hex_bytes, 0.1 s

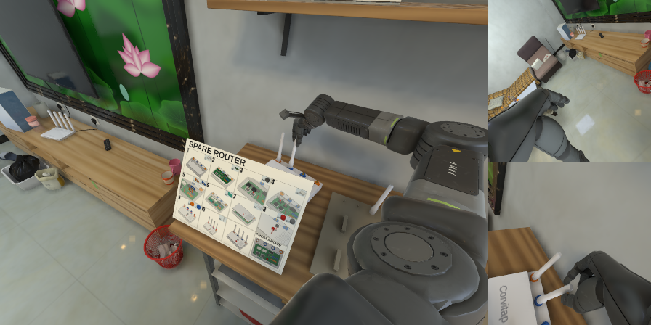R 217 461 663, 0 100 3, 0 -3 100, 7, tips 11 31 126, 19 61 126, 6 45 70, -10 41 61, -22 41 55. L -510 214 -121, 0 100 0, 76 0 -65, 96, tips 15 12 123, 21 -106 124, 4 -106 125, -13 -107 122, -28 -104 102. Base. Head -39 40. Camera 640, 1 66 75, 100 -1 0

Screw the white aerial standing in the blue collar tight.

800800800800800800FFF7FB81D8018017F2801800800800800800800800800800800800800800800800000800800800800800800800800800800800800800800800800800800800800
